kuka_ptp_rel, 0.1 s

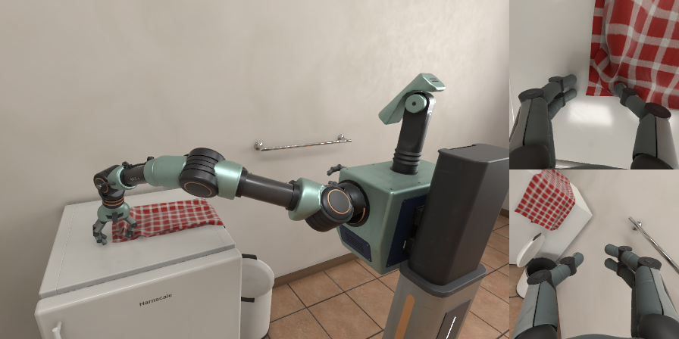R joints -2 53 127 100 -38 6, 500 -172 948, 56 81 -17, 66 -31 69, 30, tips 0 -24 145, 12 23 147, -12 23 146. L joints -47 119 48 148 -57 51, 497 740 871, 26 8 -96, 5 -100 -7, 55, tips 0 39 146, 12 -33 147, -12 -33 147. Torso joints 539. Camera -395 687 1419, 83 -43 -35, -44 -90 4

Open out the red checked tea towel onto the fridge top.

R: GRIP(30.4)
L: PTP_REL {A1 -0.63, A2 0.19, A3 -0.71, A4 0.79, A5 -0.21, A6 -0.51}
L: GRIP(48.9)
L: SET_thumb({thumb_x 0.0, thumb_y -1.2, thumb_z 0.2})
